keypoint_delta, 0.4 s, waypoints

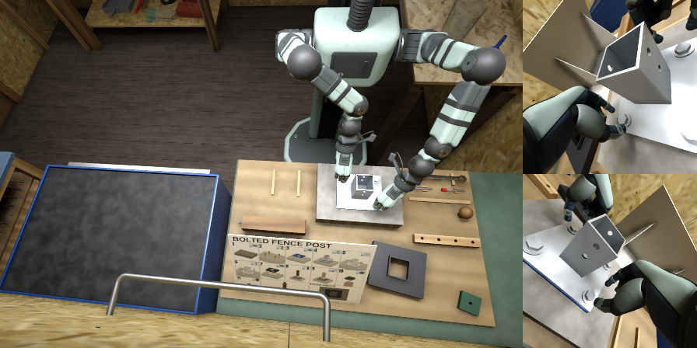R 202 1015 409, -1 100 0, -16 0 -99, 15, tips 12 20 105, 13 59 105, 5 37 62, -8 34 55. L 319 1026 308, -1 100 0, 74 0 67, 15, tips 12 -20 105, 13 -59 105, 5 -36 62, -8 -33 55. Base. Camera 1136, -8 92 39, 100 9 0

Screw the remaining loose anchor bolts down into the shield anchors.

R499501472488499500509499500t500500500i500501500m500500499r500500499 L502495499496500497504500502t500500500i500500500m500500499r500500500 B500500500
